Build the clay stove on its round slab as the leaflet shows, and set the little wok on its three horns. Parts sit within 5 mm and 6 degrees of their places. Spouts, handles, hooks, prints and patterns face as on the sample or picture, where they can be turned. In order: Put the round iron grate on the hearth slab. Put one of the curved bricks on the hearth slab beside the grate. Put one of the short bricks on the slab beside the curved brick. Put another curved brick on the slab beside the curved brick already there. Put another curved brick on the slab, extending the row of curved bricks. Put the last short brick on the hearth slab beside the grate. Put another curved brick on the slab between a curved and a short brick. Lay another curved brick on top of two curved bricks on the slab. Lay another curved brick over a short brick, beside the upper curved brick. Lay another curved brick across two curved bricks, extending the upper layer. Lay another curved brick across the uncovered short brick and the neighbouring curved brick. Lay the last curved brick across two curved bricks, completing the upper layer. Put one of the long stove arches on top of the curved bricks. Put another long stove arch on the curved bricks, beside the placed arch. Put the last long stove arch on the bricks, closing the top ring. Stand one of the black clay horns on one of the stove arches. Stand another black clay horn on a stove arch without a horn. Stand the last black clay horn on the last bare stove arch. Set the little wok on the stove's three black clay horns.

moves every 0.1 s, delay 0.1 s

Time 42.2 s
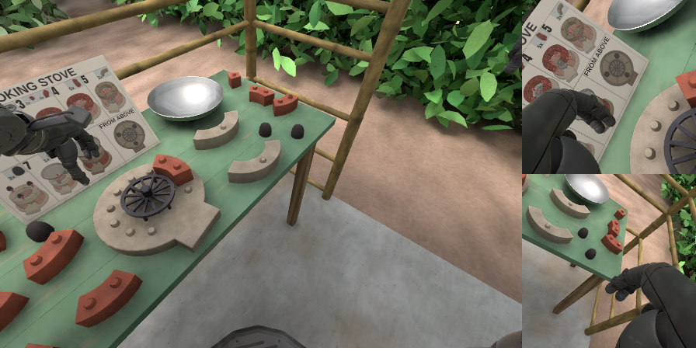C549 R600534329500600500435500576086t515497625i523597626m506597626r490540566l479539560e632540261 L406590336500600500528500404064t515493624i524414626m507413625r490459566l478461559e369564251 E489546

E562500
E593500
E610500
E607500
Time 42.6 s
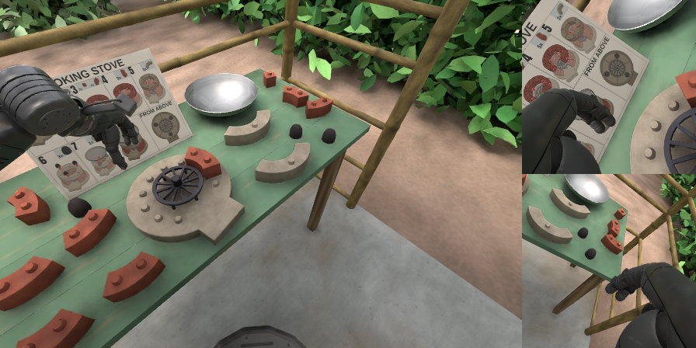C550 R617534308500600500451500587086t515497625i523597626m506597626r490540566l479539560e635540235 L428590352500600500510500400064t515493624i524414626m507413625r490459566l478461559e375564275 E499546

E583500
hold
hold
hold
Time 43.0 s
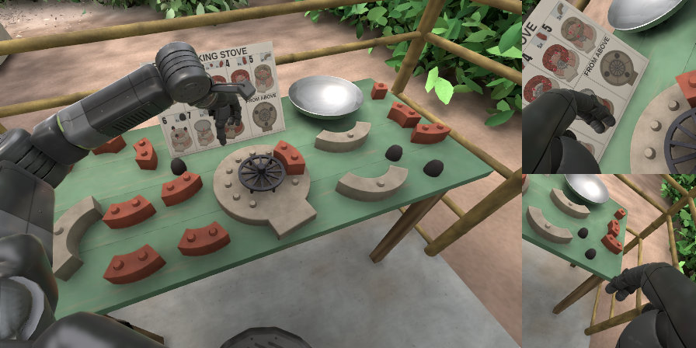C549 R637534261500600500485500599086t515497625i523597626m506597626r490540566l479539560e628540187 L475590369500600500474500403064t515493624i524414626m507413625r490459566l478461559e399564316 E520546

hold
hold
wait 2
L487501501500495500500
L473502501500489500500
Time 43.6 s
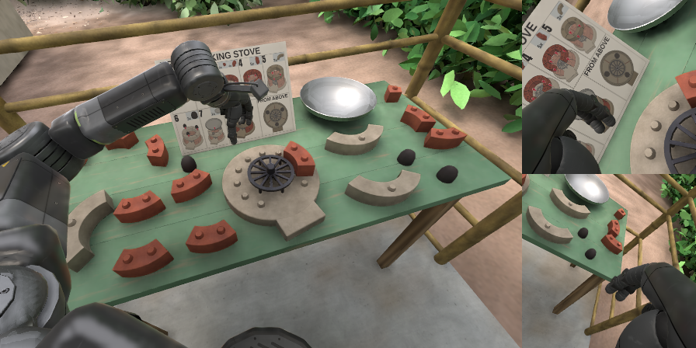C549 R638534255500600500490500599086t515497625i523597626m506597626r490540566l479539560e626540181 L482590370500600500469500405064t515493624i524414626m507413625r490459566l478461559e403564320 E523546

L454505502500481500500
L442506502500476500500
L433507502500473500500
L431507502500472500500
